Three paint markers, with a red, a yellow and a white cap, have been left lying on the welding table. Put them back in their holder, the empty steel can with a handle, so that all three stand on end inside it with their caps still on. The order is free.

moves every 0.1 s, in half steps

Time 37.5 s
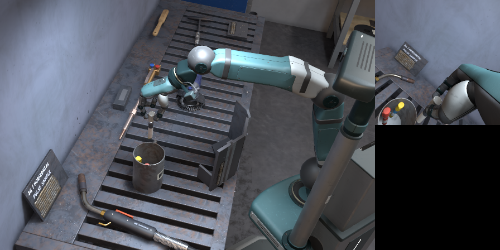C542 R495710481495600494401497516006t516532624i516562625m507544567e614672478

Ri500497499
hold
hold
hold
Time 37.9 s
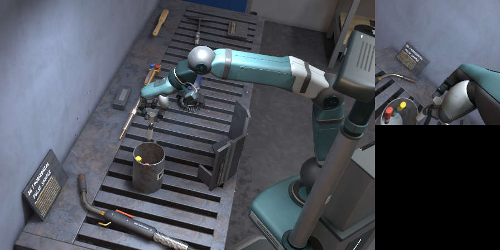C542 R495710480496600493401497515006t516532624i515562625m507544567e614672478

hold
Rt500504499m500500501
hold
hold
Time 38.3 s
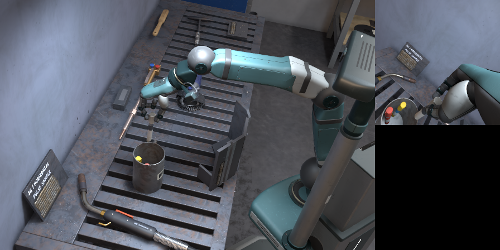C542 R495710480496600493401497515006t516532624i515562625m507544568e614672478

hold
hold
hold
R500530496497502499500
